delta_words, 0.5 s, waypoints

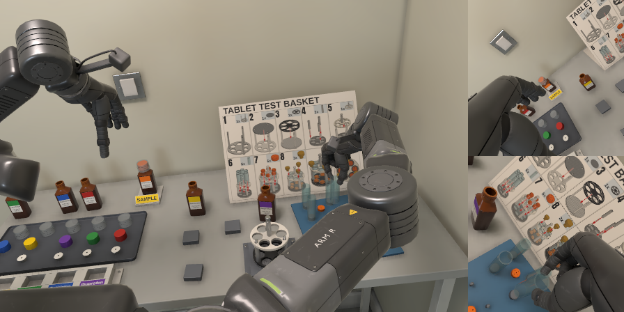R 200 579 811, 0 100 0, -48 0 88, 11, tips 15 28 125, 15 64 126, 6 44 69, -10 41 61, -21 40 55. L -272 314 643, 0 100 0, -2 0 -100, 96, tips 15 12 123, 21 -106 124, 4 -106 125, -13 -107 122, -28 -104 102. Base. Camera 721, -6 51 86, 99 11 0

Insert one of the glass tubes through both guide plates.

R left 68 up 56 near 42 ccw 21 close 11t501505499i500495499m500500500r500500500l501500501 L right 0 tipaway 0 B500500500
